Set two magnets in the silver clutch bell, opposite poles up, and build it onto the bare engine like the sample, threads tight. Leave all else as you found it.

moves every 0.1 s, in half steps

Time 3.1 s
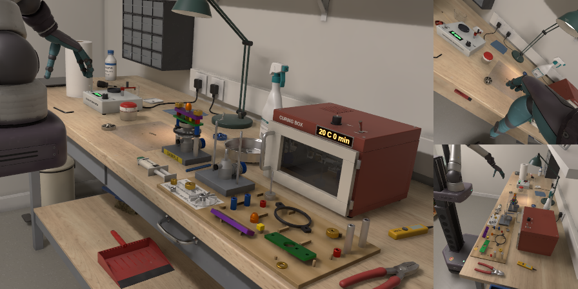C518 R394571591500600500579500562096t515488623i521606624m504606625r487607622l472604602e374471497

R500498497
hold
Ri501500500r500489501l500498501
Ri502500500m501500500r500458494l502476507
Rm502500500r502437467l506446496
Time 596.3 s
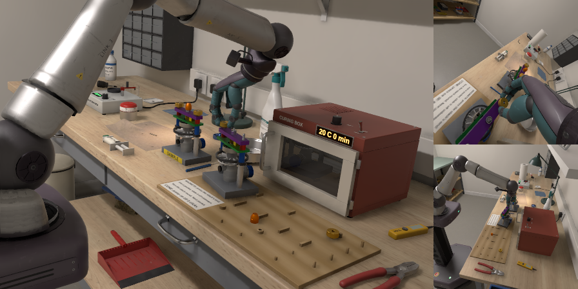C518 R512581521499600499431500572017t514531624i524563625m506563625r491541558l479541552e466504455

R499498499501566499500r499501499l500501499
R499498499501586499500
R500498497501598499500e425454468
R500498497500604500500i499495499m500496499r500501499
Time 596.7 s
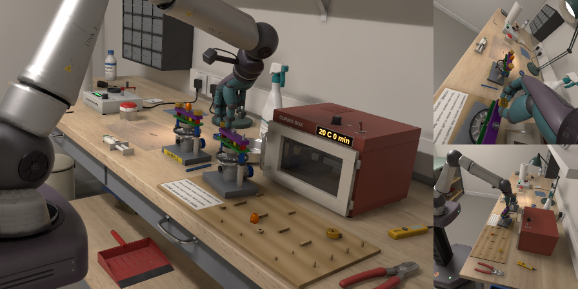C518 R512581521500600500470500595017t514531624i524563625m506563625r490542557l478542551e458497451

R500498497500606500500
R500498497501602499500
R500498497501594499500
R500498497501586499500
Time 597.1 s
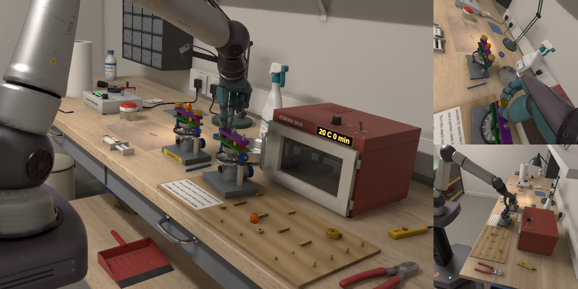C518 R512581521499600499524501597017t514531624i524563625m506563625r490542556l478542551e445492447

R500498497501576499500
R500498497501570499500e437498515
R500498497501562499500
R500498497501558499500
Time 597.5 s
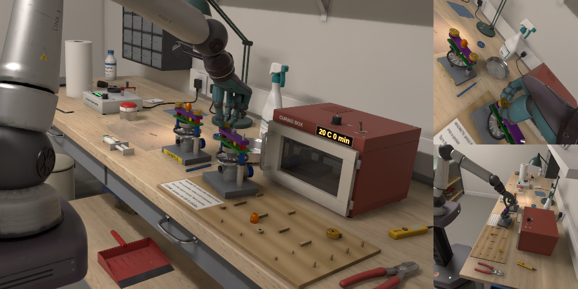C518 R512581521500600500559500581017t514531624i524563625m506563625r490542556l478542551e436491448

R500498497500554500500
R500498497500552500500
R500498497500550500500
R500498497500550500500
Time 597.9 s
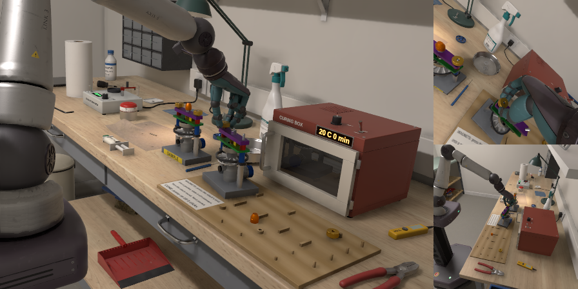C518 R512581521499600500579500561017t514531624i524563625m506563625r490542556l478542551e427494454

R500498497500550500500
R501498499500552500500e433550566
R501498499500554497500
R500498497500560497500t503511497r500501500
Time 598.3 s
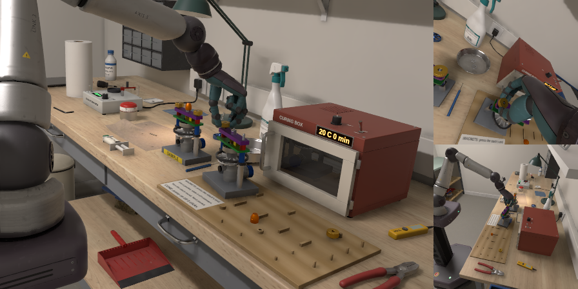C518 R512581521499600500592501540017t514530624i524563625m506563625r490542556l478542551e416500463

R500498497499570499500
R500498497500582500500
R501498499500598500500
R501498499500608500500
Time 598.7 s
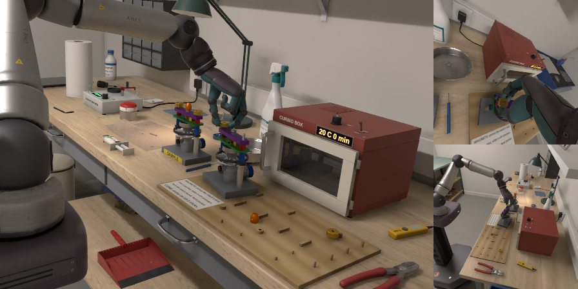C518 R512580521500600500600501491017t515530624i524563625m506563625r490543556l478542551e407514476

R501498499500616500500
R500500497499618499500
R500500497499618499500e572594570
R500500497499614499500
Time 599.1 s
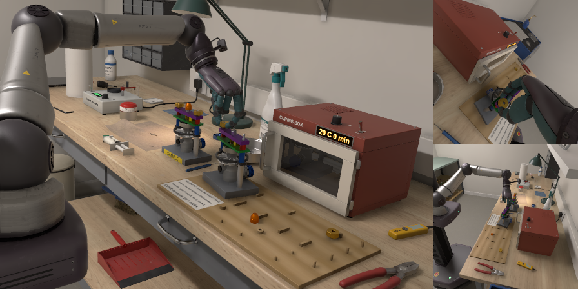C518 R512580521500600500580500440017t515530624i524562625m506563625r490543556l478542551e412531489

R500500497500602500500
R501500496499584501500
R501500496500556503500
Rt502508498i499496499m500497499
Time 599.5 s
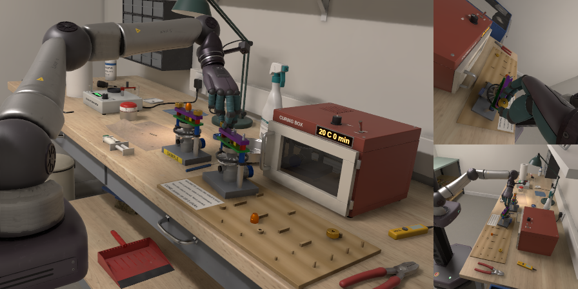C518 R512581521501600499540499408017t515531624i524563625m506563625r490543556l478542551e425538494

Rt501503500i500499500m500499500
Rt500499500i500501500m500501500
R501498496501502501500t500497500i500503500m500503500
Rt500495500i500505500m500505500
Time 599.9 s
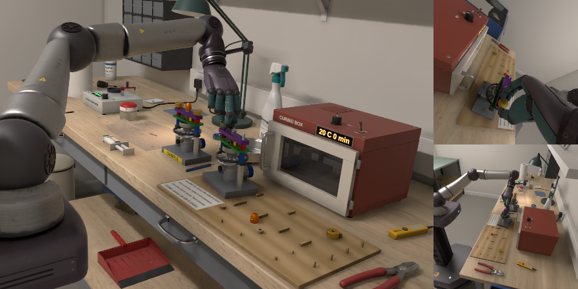C518 R512581521501600500537500407022t514528625i524565626m507565625r490543556l478542551e427539495

R500498497t501495500i500506500m500505500r500499502l500499501
Rt501497500i500504500r500498506l501498505
Rr500499504l500499504
Rl500499503
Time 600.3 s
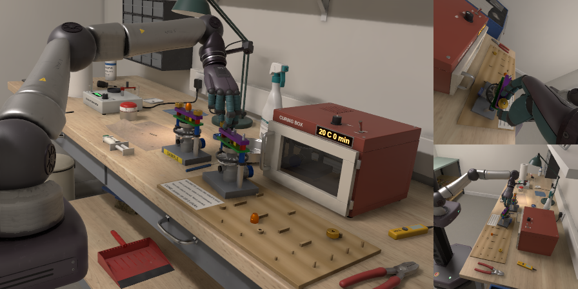C518 R512580521500600500537500407031t515524625i524570626m507569625r490541561l478540556e427539495

Rr500500502l500500502
hold
Rr500500502l500500502
Rr500500502
Rr500500502l500500502
hold
R500498497500496500500r500499501l501500501
R500500497500474500500r500499501
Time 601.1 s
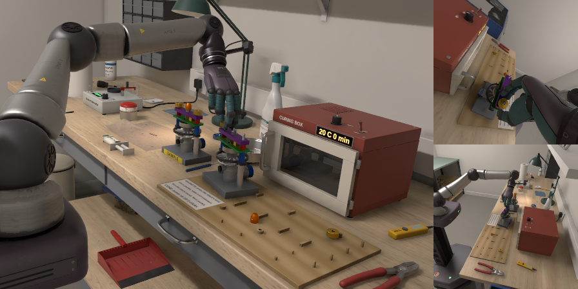C518 R512580521500600500537500407031t515524625i524570626m507569625r490541565l478540559e427539495

R500500497500446500500r500499501e442484489
R498498496500410500500
R498496496500384500500
R497496494500368500500e400418437
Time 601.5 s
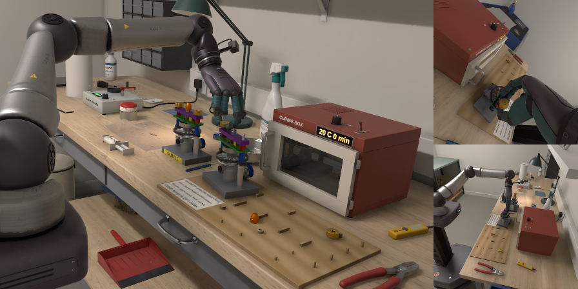C518 R512581522499600500571501429031t515524625i524570626m507569625r490540566l479540559e416533491

R497498494500360497500
R497500494500362497500
R498500496500368497500
R498500496500382497500
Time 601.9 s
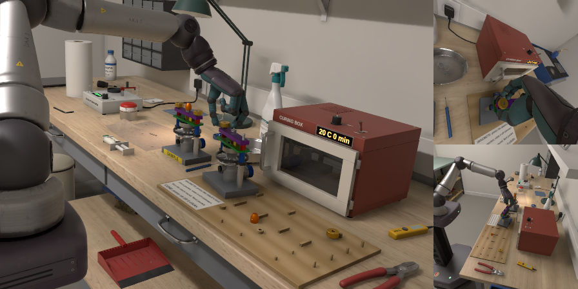C518 R512580521499600500599501487031t515524625i524570626m507569625r490540566l479540559e408515477

R498500496503398497500
R497498497503414497500
R497496497503426497500
R499494499501434499500
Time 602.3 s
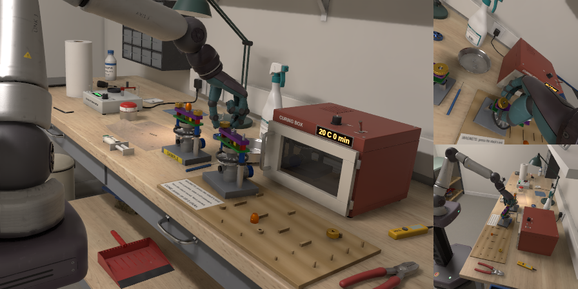C518 R512581521499600500589501546031t515524625i524570626m507569625r490540566l479540559e419499461

R499496499501438499500
R500496497501438499500e573466440
R500496497501438499500
R500494497501434499500
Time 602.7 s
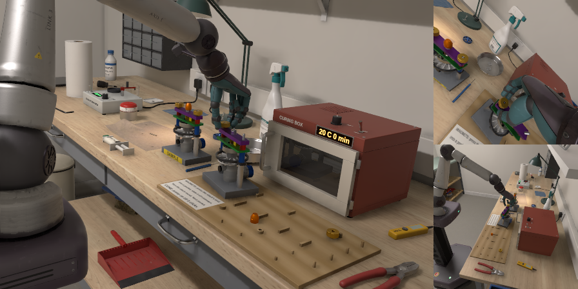C518 R512581521500600500571501570031t515524625i524570626m507569625r490540566l479540559e431492451

R500494497503428500500
R500494497501418501500
R500496497501406501500
R500496497503392500500e584520507
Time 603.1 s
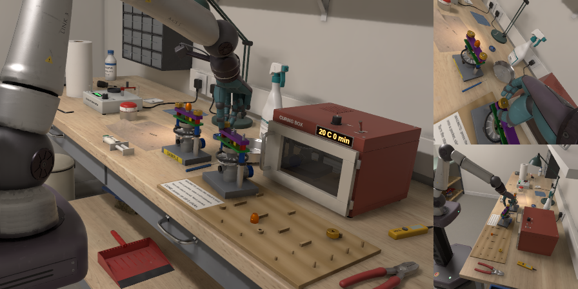C518 R512581521499600499532501595031t515524625i524570626m507569625r490540566l479540559e443491446

R500496497503378500500
R500498497503370500500
R501498496501368501500
R503500494501382501500
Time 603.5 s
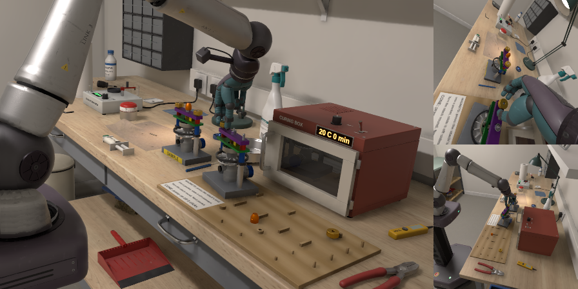C518 R512580521500600499465501594031t515524625i524570626m507569625r490540566l479540559e457497450

R503500494501400501500t500506500i500494500m500495500
R500500494501434501500
Rt500506500i500494500m500494500
Rt500505500i500494500m500494500
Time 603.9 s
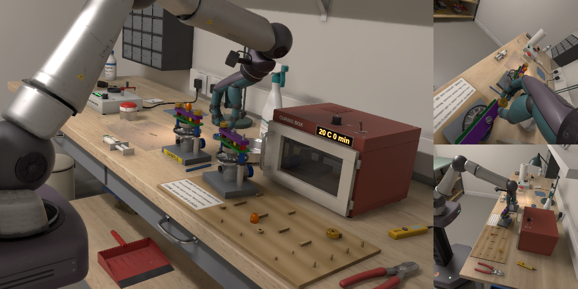C518 R512581521500600500429500570021t515529625i524565626m507564626r490540566l479540559e466504454

Rt500500499i500499500m500494500
Rt500505499i499497499m500498499
R501500496t501510497i499496498m500497498r500501498l500500498
Rm500498498r500500497
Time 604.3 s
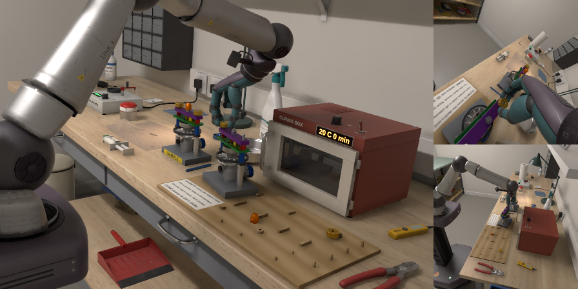C518 R512581521500600500427500569019t515529625i524563626m507563626r490540565l479540559e467504454

Rt501508498r500500497l500500497
Rm499496498r500500497
Rr500500497l501501498
Rr500500497l501501498
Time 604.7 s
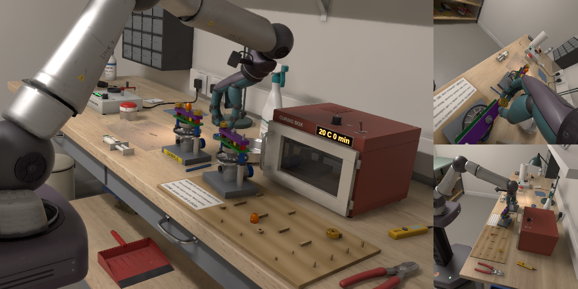C518 R512581521500600500427500569018t515530624i524563625m506563625r490540561l479540556e467504454

Rt501508498r500500497l500501498
Rl500500498
Ri499495499r500501498l500500498
R500498497500502500500l500501498
R500498497500520500500t501509498r499501498e484490499
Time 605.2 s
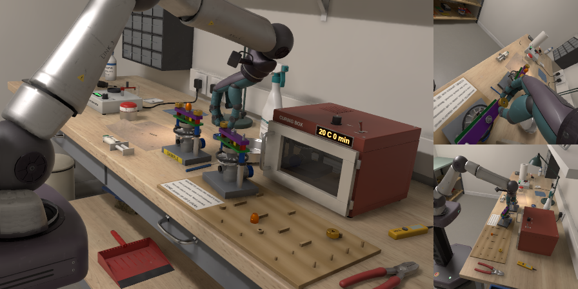C518 R512581521500600500428500569018t515530624i524563626m506563625r491541558l479541552e467504454

R500498497500540500500r499501499l500501499
R500498497500566500500
R498498496500586500500r500501499
R498498496500598500500i499494498m500495498r500501499
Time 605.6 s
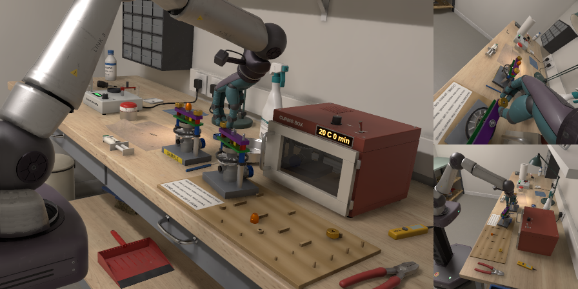C518 R512581521500600500451500587018t515530624i524563626m506563625r490542557l478542551e461499452

R500498497500604500500t501510497r500501499
R500498497501606499500
R500498497501602499500e417468480
R498498496501594499500
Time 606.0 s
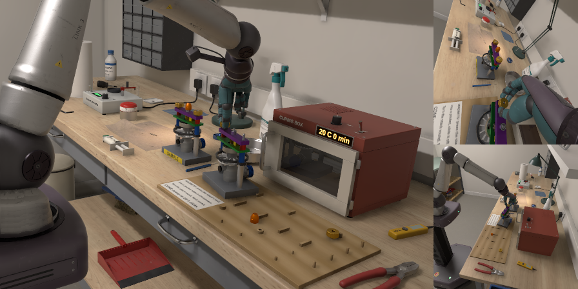C518 R512581521499600500506501600018t515530624i524563625m506563625r490543556l478542551e449493446

R500498497501586499500
R500496497501576499500
R500498497501570499500
R500496497501562499500
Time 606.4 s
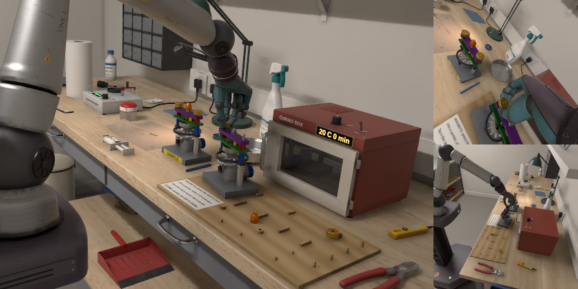C518 R512581521500600500544500590017t515530624i524563625m506563625r490543556l478542551e438491447

R500498497501558499500
R500498497500554500500
R500498497500552500500
R500498497500550500500
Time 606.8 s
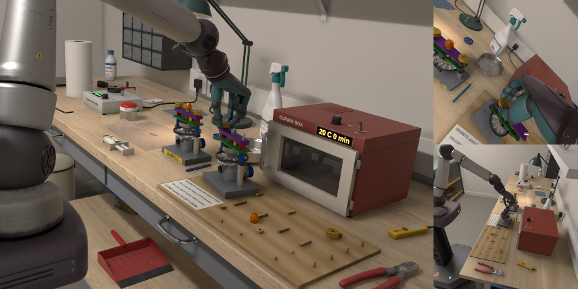C518 R512581521500600500572500569017t515530624i524563625m506563625r490543556l478542551e430492451

R500498497500550500500e434534556
R500498497500550500500
R500498497500552500500
R500496497501554499500
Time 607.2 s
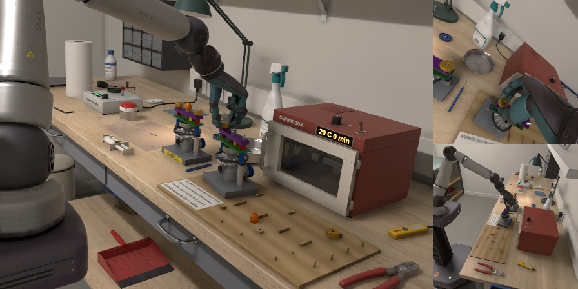C518 R512581521499600500589501547017t515530624i524563625m506563625r490543556l478542551e419498460

R500496497500560497500
R500498497499570499500
R500498497500582500500
R500498497500596500500
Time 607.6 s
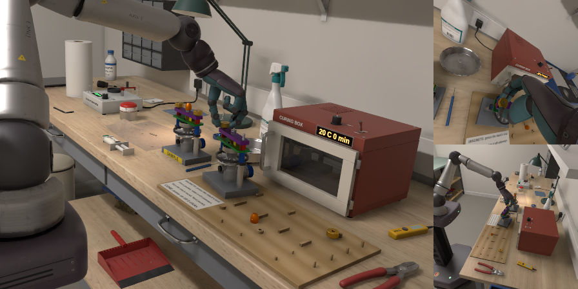C518 R512581521500600500599500512018t515530624i524563625m506562625r490543556l478542551e410509472

R500498497500608500500e483622597
R499498499499614499500
R500498497499616499500
R500498497500618500500
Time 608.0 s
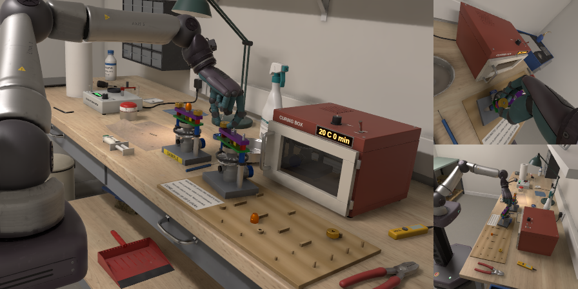C518 R512581521500600500589500454018t514530624i524563625m506563625r490543556l478542551e409527486

R500498497500616500500
R500498497500604500500
R501498496499584501500
R501498496499556501500
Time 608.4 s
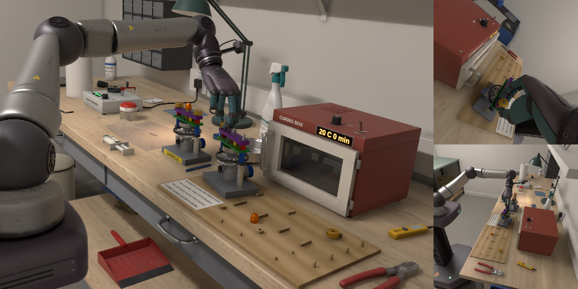C518 R512581521501600500549499413018t514530624i524562625m506563625r490543556l478542551e422537494

Rt502508498i499496499m500497499
Rt501503500i500499500m500499500
Rt500499500i500501500m500501500
Rt500497500i500503500m500503500
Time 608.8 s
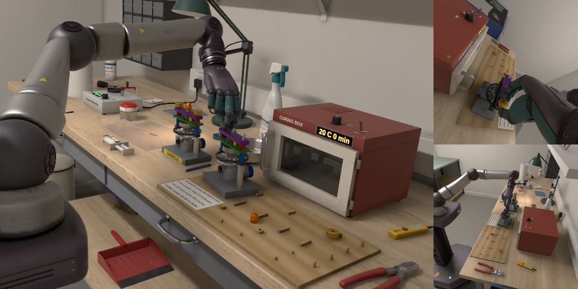C518 R512581521501600499537499407020t514529625i524563626m506563625r490543556l478542551e427538494

Rt500495500i500505500m500505500
hold
Rt500498500i500503500m500503500r500499502l500499501
Rt501500500r500497503l501498505
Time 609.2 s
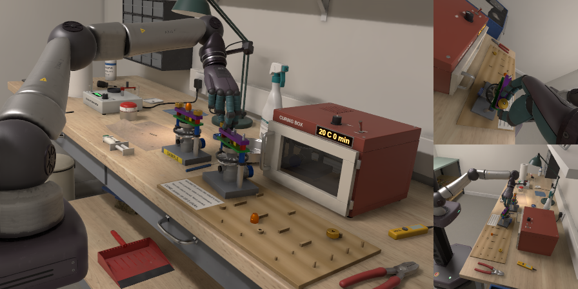C518 R512581521500600499537499407029t514524625i524568626m506568625r490543556l478542551e427538494

Rt501500500i500501500r500498506l500499503
Rr500499504l501498503
Rl501498503
Rr500500502
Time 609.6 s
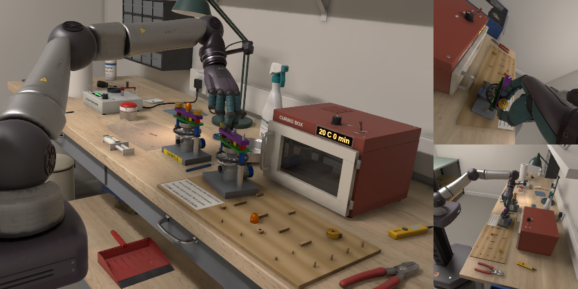C518 R512581521500600499537499407030t515524625i524569626m506569625r490540562l479539556e427538494

Rr500500502l500500502
Rr500500502
Rr500500502l500500501
R498496496r500500502l500500502
R498482496
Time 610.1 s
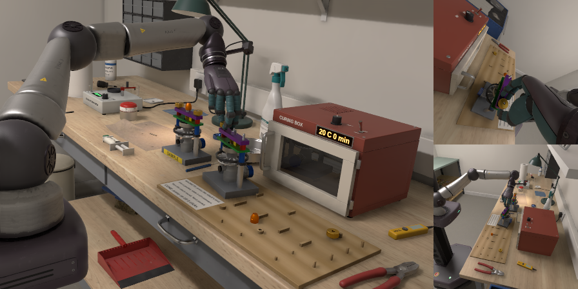C518 R512581521500600499537499407030t515524625i524569626m506569625r490540565l479539559e427538494

R500468494500496500500t500501500i500499500m500499500
R504464490500474500500t501506499i500497499m500498499l500501499e476482491
R505472483501446501500t500504500i500497500m500497500l501500500e443472485
R506482479501424501500t500504499m500499500l501500500
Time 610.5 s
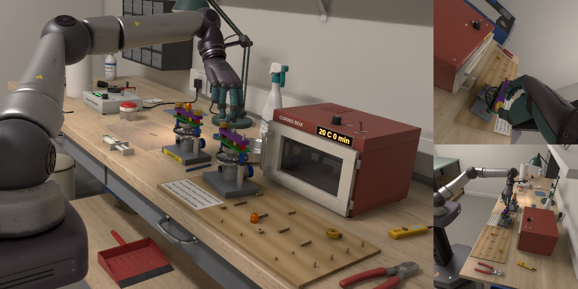C518 R512576520500600500552500415023t515529624i524566625m506567625r490540566l479539560e424535493

R506488473501410499500t500500501m500498500
R509494470501402499500t500503500i500498500
R510498469500398497500t500499500i500499500m500501500
R512500467499392499500t500499500m500500501
